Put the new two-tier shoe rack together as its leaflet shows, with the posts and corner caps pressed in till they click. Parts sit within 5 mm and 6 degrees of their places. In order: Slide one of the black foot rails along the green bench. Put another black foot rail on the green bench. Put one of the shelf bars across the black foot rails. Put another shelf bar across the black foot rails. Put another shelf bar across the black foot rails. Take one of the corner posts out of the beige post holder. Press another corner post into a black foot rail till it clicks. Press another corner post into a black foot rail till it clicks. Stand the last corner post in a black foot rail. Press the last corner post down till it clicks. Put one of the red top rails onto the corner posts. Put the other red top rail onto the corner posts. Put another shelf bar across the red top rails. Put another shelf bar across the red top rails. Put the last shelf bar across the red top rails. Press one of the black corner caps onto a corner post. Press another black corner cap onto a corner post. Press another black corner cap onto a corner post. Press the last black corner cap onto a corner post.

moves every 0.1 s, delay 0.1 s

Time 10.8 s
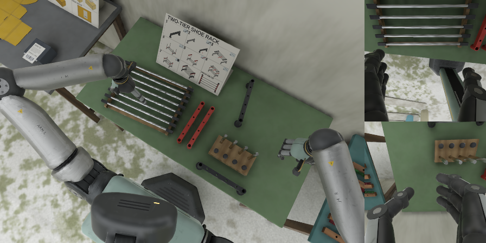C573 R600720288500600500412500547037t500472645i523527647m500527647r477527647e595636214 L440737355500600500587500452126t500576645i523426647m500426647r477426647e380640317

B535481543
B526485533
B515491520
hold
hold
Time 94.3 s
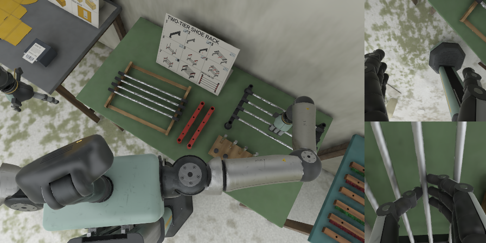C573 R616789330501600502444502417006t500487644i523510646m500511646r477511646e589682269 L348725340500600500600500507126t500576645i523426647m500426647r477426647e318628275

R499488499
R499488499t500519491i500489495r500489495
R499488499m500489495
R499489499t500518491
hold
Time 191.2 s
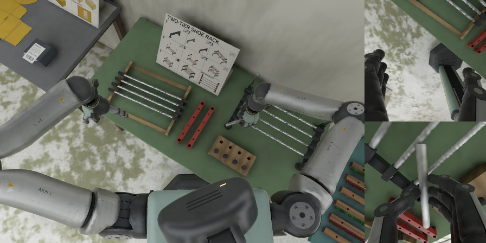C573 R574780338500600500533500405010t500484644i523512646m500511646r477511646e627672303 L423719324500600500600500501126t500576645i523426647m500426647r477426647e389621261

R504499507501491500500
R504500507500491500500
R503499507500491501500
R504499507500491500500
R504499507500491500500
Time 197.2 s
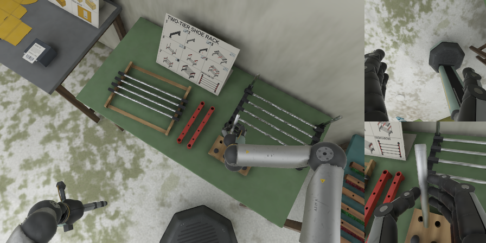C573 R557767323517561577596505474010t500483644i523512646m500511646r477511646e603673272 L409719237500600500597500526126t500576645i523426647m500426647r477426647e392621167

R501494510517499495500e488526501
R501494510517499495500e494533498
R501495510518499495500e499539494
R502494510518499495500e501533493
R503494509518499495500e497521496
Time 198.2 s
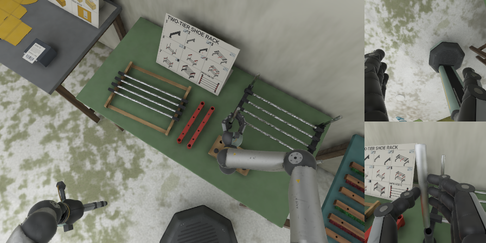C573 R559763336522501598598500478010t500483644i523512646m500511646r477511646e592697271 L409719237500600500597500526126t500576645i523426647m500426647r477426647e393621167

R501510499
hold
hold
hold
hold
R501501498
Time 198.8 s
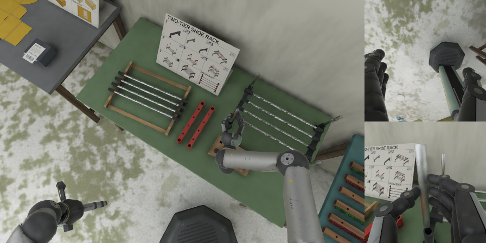C573 R559766336522500598598501478010t500483644i523512646m500511646r477511646e590699271 L409719236500600500597500526126t500576645i523426647m500426647r477426647e393621167

R501504498
R501505498500500499500
R501504498
R502504497t500515493i500492497r500493498
R502505498
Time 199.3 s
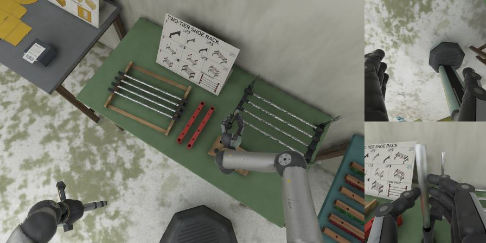C573 R559768336522500598598500478010t500483644i523512646m500511646r477511646e588700271 L409719237500600500597500526126t500576645i523426647m500426647r477426647e393621167

R501505499
R500504499
R501505498
R501505498
R501499499
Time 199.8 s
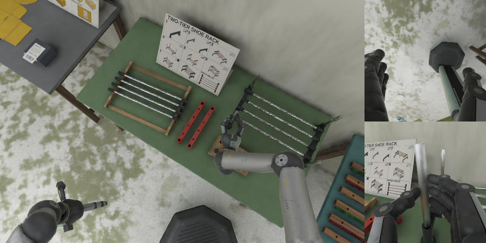C573 R559771335522499598598500478010t500484644i523512646m500511646r477511647e586701270 L409719236500600500597500526126t500576645i523426647m500426647r477426647e393621167

R501498499
hold
hold
hold
hold
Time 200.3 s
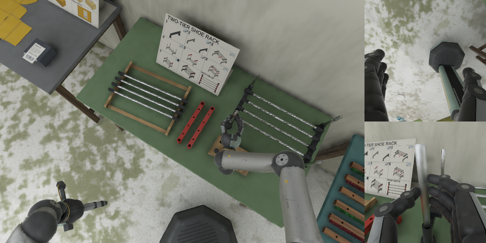C573 R559771335522500598598500478010t500484644i523512646m500511646r477511647e587701270 L409719237500600500597500526126t500576645i523426647m500426647r477426647e393621167

hold
R501501498
R501502498
R501503498
R501503499
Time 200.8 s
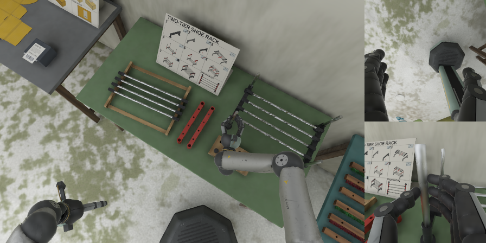C573 R559771335522500598598500478010t500484644i523512646m500511646r477511647e587702270 L409719237500600500597500526126t500576645i523426647m500426647r477426647e393621167

R501504499
R501504499
R501504499
R500504499
R500505499
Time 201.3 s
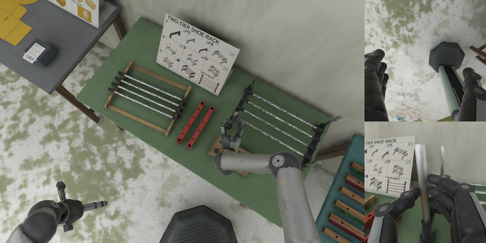C573 R559774335522500598598500478010t500484644i523512646m500511646r477511647e584703270 L409719237500600500597500526126t500576645i523426647m500426647r477426647e393621167

R501505499
R501504499
R501504499r500492497
R501504499
R501504499
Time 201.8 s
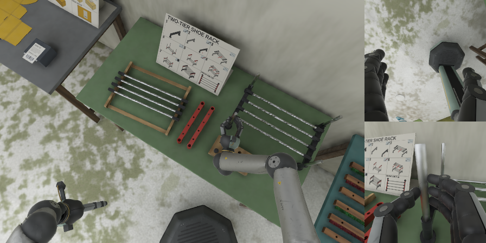C573 R559777335522500598598500478010t500484644i523512646m500511646r477511647e582704270 L409719237500600500597500526126t500576645i523426647m500426647r477426647e393621167

R501499499
hold
hold
hold
R501499498
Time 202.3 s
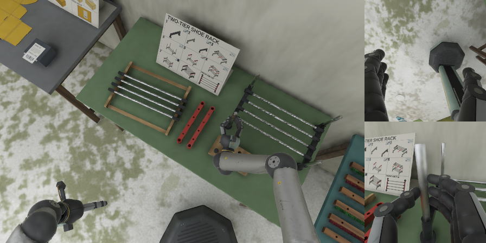C573 R559777335522500598598500478010t500484644i523512646m500511646r477511647e582704270 L409719237500600500597500526126t500576645i523426647m500426647r477426647e393621167

hold
Rt500511496i500494498m500495499r500494498
Rt500503499i500498500m500498500r500498500
Rt500499500i500501500m500500499r500501500
Rm500500499
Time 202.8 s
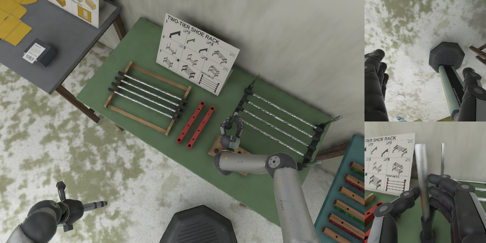C573 R559777335522500598598500478012t500483644i523513646m500512647r477512647e582704270 L409719237500600500597500526126t500576645i523426647m500426647r477426647e393621167

Rt500500499i500501499m500501499r500501499
Rt500499500m500501500r500501500
Rt500497500i500503500m500504500r500504500
Rt500492500i500508501m500509500r500509500
Ri500508501m500509500r500509500
Rt500495500
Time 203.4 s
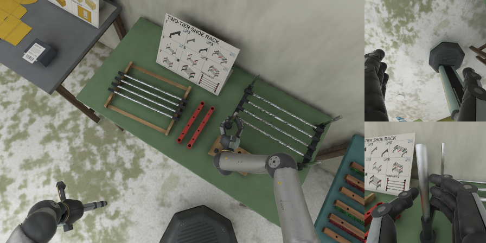C573 R559777335522500598598500478020t500479644i523516646m500517646r477516647e582704270 L409719237500600500597500526126t500576645i523426647m500426647r477426647e393621167

Rt500499500i500503500
Ri500502500
R500500496
R498500487
R497500479
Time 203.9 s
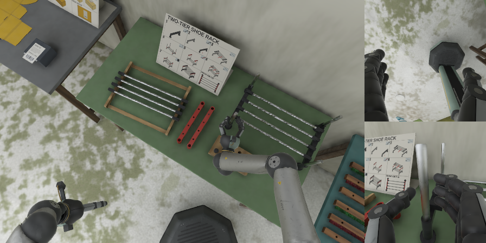C573 R559777335522500598598500478030t500475644i523523647m500523646r477523647e582705270 L409719237500600500597500526126t500576645i523426647m500426647r477426647e393621167

R497499477
R497499479
R499499488
hold
hold
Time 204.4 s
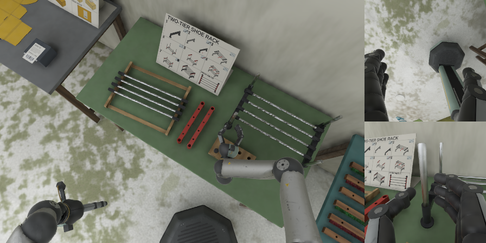C573 R557777325522500598598500478030t500475644i523523647m500523647r477523647e590710266 L409719236500600500597500526126t500576645i523426647m500426647r477426647e393621167

R500500499
R500499499 L501498499
R501493499e498494500 L501493499e501494503
R501485499e498486501 L501485499e500486503
R501479499e499480501 L501478499e501480502
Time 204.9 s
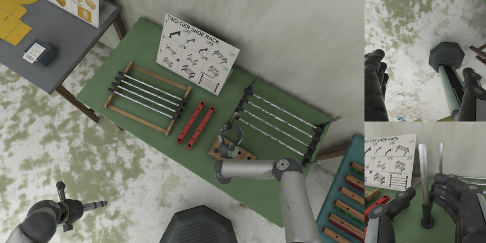C573 R557775325522500598598500478030t500475644i523523647m500523647r477523647e590707266 L409717237500600500597500526126t500576645i523426647m500426647r477426647e393618167

R501474499e502478501 L502474498e502478501
R501476499e501479501 L501476498e501479502
R501479499e498480500 L501479499e501479503
R501481499e497480500 L501481499e500480504
R501485499e494481500 L501485499e499482505
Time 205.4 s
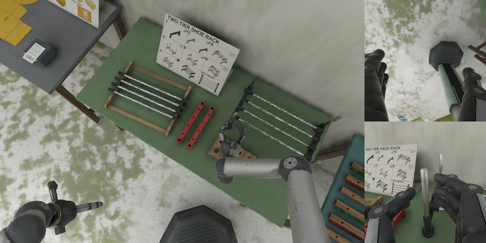C573 R557763325522500598598500478030t500475644i523523647m500523647r477523647e591698266 L409705236500600500597500526126t500576645i523426647m500426647r477426647e393609167

R501492499e492488500 L501492499e499489505
hold
hold
hold
hold
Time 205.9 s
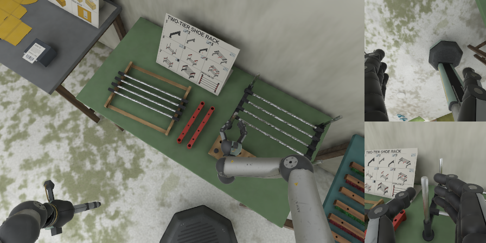C573 R557760325522500598598500478030t500475644i523523647m500523647r477523647e589693266 L409702237500600500597500526126t500576645i523426647m500426647r477426647e392604167

R501498499
R501494499e498495501 L501494499e501495503
R500487499e498487501 L501487499e501487503
R501480499e498481501 L501480499e501481503
R501480498e497480500 L502480498e500480503
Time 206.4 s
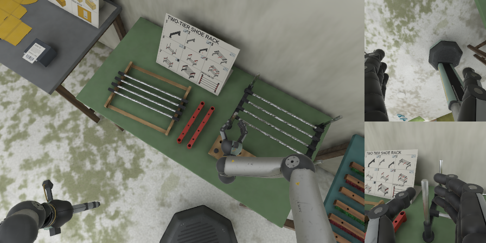C573 R557756325522500598598500478030t500475644i523523647m500523647r477523647e590688267 L409698237500600500597500526126t500576645i523426647m500426647r477426647e393600167

R501485498e496484500 L502484498e500484504
R501492499 L501492499
hold
hold
hold
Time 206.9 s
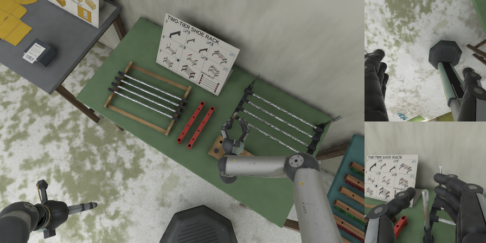C573 R557751325522500598598500478030t500475644i523523647m500523647r477523647e589684266 L409693236500600500597500526126t500576645i523426647m500426647r477426647e392596167

hold
R501489499499500501500
R501480499497500502500t500498500i500502500m500502500r500503499
R502482501492500504500t500497500i500504500m500504500r500504499
R502490503487501506500r500504500
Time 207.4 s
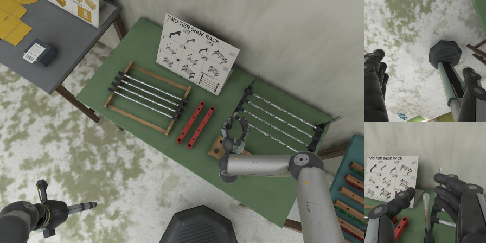C573 R557747325522502598598500478031t500475644i523523647m500523647r477523647e593682267 L409693237500600500597500526126t500576645i523426647m500426647r477426647e392596167

R502493504484501508500
R502495504483501508500
R502495504483502508500e503462511
R502496504483502508500e502456510
R502496505483502508500
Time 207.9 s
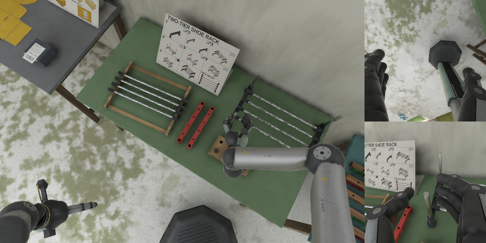C573 R557744328520535591596509475037t500472644i523527647m500527647r477527647e600662272 L409693237500600500597500526126t500576645i523426647m500426647r477426647e392595167

R503497505483502508500
R502497504483503508500
R502497504482503508500
R502497505482503507500
R502498505483503507500
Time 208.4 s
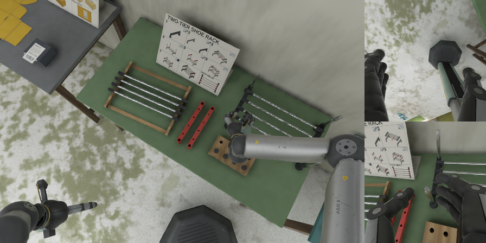C573 R558744330517562577594514468037t500472644i523527647m500527647r477527647e604648272 L409693237500600500597500526126t500576645i523426647m500426647r477426647e392596167

R501498505483503507500
R501499505483503507500
R502499505483504507500
R502499505483504506500
R502500505483504506500
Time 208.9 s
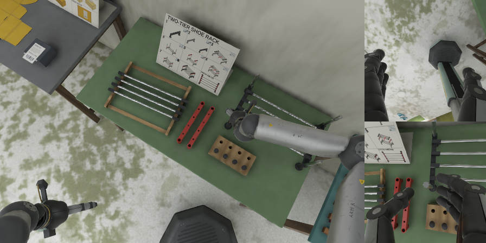C573 R558744333510586550589514457037t500472644i523527647m500527647r477527647e609643270 L409693237500600500597500526126t500576645i523426647m500426647r477426647e392596167

R502501505482504506500
R502502505483504505500
R502502506483505505500
R501503505483505505500
R501505505484504504500
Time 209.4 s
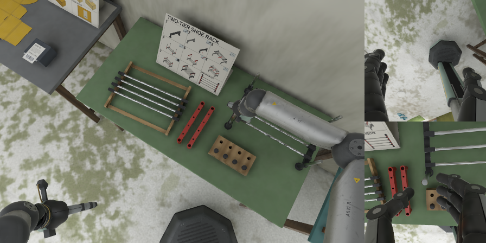C573 R559745336504597522585509447037t500472644i523527647m500527647r477527647e603644272 L409693237500600500597500526126t500576645i523426647m500426647r477426647e392596167

R501507503487503503500
R501507502491502502500
R501504500495501501500
hold
hold
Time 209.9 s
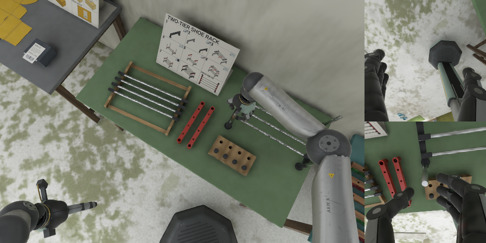C573 R559749338499600501582501442037t500472644i523527647m500527647r477527647e591649275 L409693237500600500597500526126t500576645i523426647m500426647r477426647e392596167

hold
R500508499
R499517500
R499524500
R500527500
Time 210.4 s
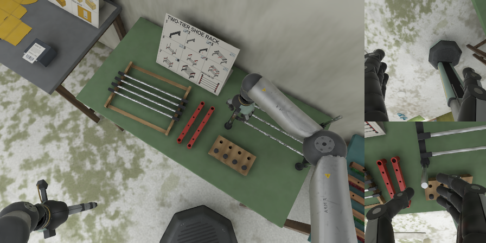C573 R559753338499600500582501442037t500472644i523527647m500527647r477527647e589651275 L409693236500600500597500526126t500576645i523426647m500426647r477426647e392596167

R501528498
R501528498
R501528498
R500527499
R500524499
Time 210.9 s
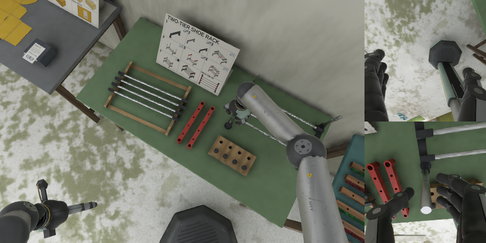C573 R559768338499600500581501442037t500472644i523527647m500527647r477527647e582662275 L409693237500600500597500526126t500576645i523426647m500426647r477426647e392596167

R500521498501500500500
R500511498
hold
hold
hold
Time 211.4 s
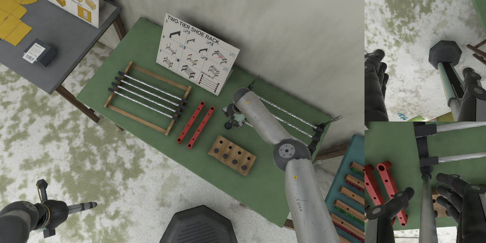C573 R558778338499600501581501442037t500472644i523527647m500527647r477527647e576669273 L409693237500600500597500526126t500576645i523426647m500426647r477426647e392596167

hold
hold
R502499497
hold
hold
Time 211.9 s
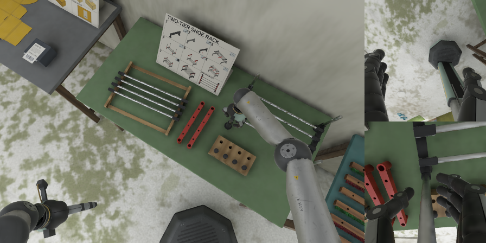C573 R559778338499600501581501442037t500472644i523527647m500527647r477527647e577669273 L409693237500600500597500526126t500576645i523426647m500426647r477426647e392596167

hold
R500500498
R500502498
R501504498
R501504498
R501504498
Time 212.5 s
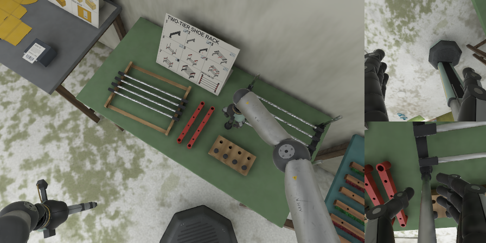C573 R558779338499600501581501442037t500472644i523527647m500527647r477527647e576670273 L409693237500600500597500526126t500576645i523426647m500426647r477426647e392596167

R501505497
R501505497
R501505497
R502507497
R502509497
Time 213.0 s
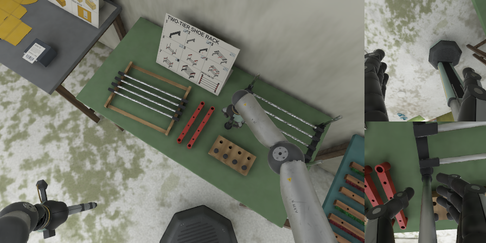C573 R558781338499600501581501442037t500472644i523527647m500527647r477527647e573672272 L409693236500600500597500526126t500576645i523426647m500426647r477426647e392596167

R501511497
R502512496
R503513495
R502500500500500500500
hold
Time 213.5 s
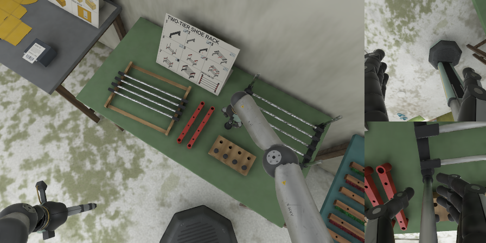C573 R558781339499600502581502442037t500472644i523527647m500527647r477527647e570674271 L409693236500600500597500526126t500576645i523426647m500426647r477426647e393595168

R502503499499500500500
hold
hold
hold
hold
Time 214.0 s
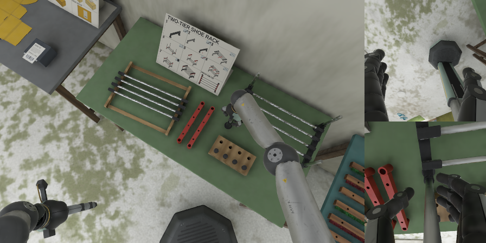C573 R558781340499600502581502442037t500472644i523527647m500527647r477527647e570674272 L409693236500600500597500526126t500576645i523426647m500426647r477426647e392596167

R502488496
R502474496
R502463498
R502461497
R502460497
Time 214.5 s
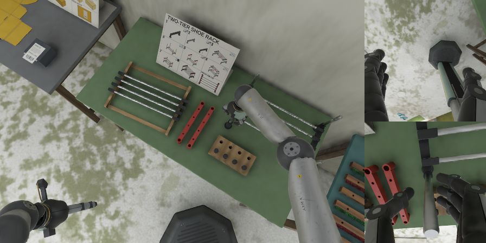C573 R558770340499600502581502442037t500472644i523527647m500527647r477527647e582662275 L409693237500600500597500526126t500576645i523426647m500426647r477426647e392596167

R501461497
R500462499
R499465497
R490475485499496500500
R479487472499491500500t500501500i500498500m500498500r500498500
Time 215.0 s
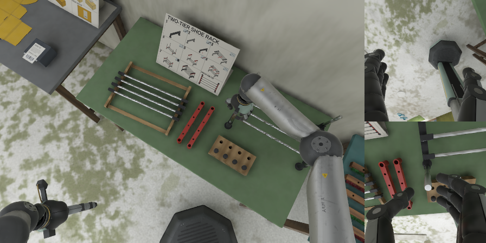C573 R557750338499600502582502443037t500472644i523527647m500527647r477527647e591650275 L409693237500600500597500526126t500576645i523426647m500426647r477426647e392596167

R470498463499488500500i500499500m500499500r500499500
R468504460499487500500t500507499i500496499m500496499r500496499
R467514460499487500500t500502500i500499500m500499500r500499500
R469523462499488500500t500505499i500497499m500497499r500497499
R470527464500488500500t500498501i500500501m500500501r500500501e483512503
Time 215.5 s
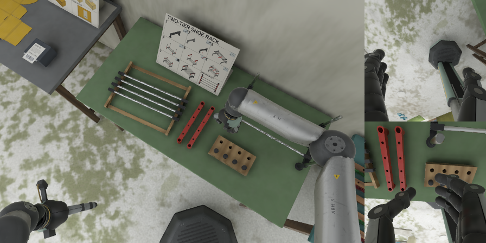C573 R542751321499600501592501461031t500475644i523524646m500524646r477524646e593649275 L409693236500600500597500526126t500576645i523426647m500426647r477426647e392596167

R469528463500487500500t500498501
R470528463499488500500
R471526464499488500500
R470527463500488500500
R470527463500488501500
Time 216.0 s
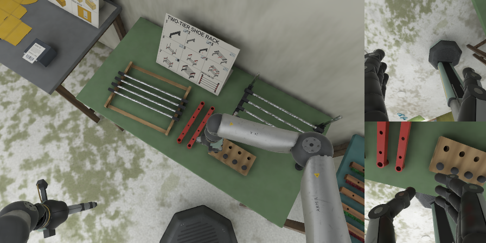C573 R525766302500600500598500483033t500474645i523524647m500524647r477524647e583657275 L409693237500600500597500526126t500576645i523426647m500426647r477426647e392596167

R470526464500488501500
R472525466500489500500
R478520473500491500500
R485514480500493500500
R493506490
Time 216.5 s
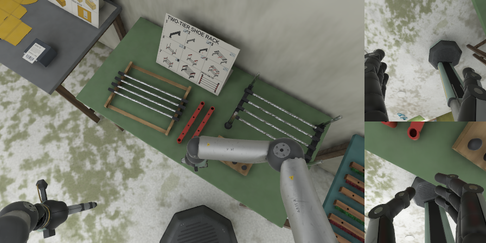C573 R509780284500600500600500503033t500474645i523524647m500524647r477524647e569666274 L409693237500600500597500526126t500576645i523426647m500426647r477426647e393596167

hold
hold
hold
hold
hold
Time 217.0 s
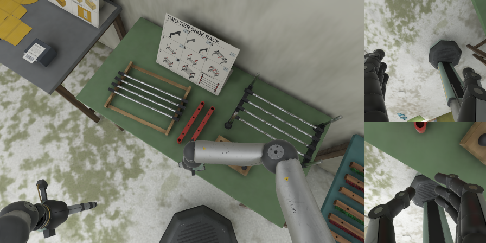C573 R507782282500600500600500506033t500474645i523524647m500524647r477524647e567668273 L409693237500600500597500526126t500576645i523426647m500426647r477426647e393595167

R501500500
hold
hold
R501499500 L502499499
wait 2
B502501498
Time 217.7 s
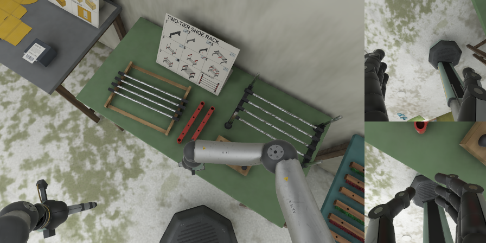C573 R507782282500600500600500506033t500474645i523524647m500524647r477524647e567668273 L409693237500600500597500526126t500576645i523426647m500426647r477426647e392596167

B507505491
B515511482
B523517472
B531522463
B538525455
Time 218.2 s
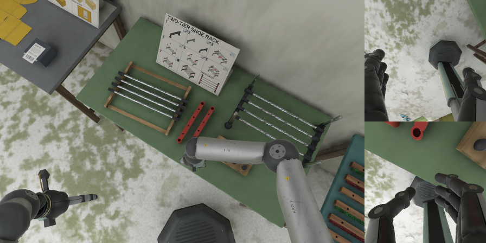C573 R508781287500600500600500501033t500474645i523524647m500524647r477524647e567668275 L409692246500600500598500521126t500576645i523426647m500426647r477426647e388596179

B543528450
B549532443
B551534440
B553535437
B555535435
